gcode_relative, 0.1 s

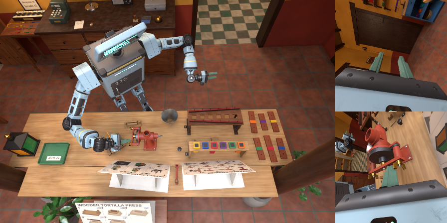R 474 -241 182, 12 80 -58, 69 -49 -54, 0. L 401 644 182, 48 88 2, 0 3 -100, 42. Base. Camera 1105 -271 1454, -44 26 -86, 58 81 -5

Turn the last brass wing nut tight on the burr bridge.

T1 G91 G1 X1.1 Y-0.8 Z1.9 A0.0 B0.0 C0.0 S0.3
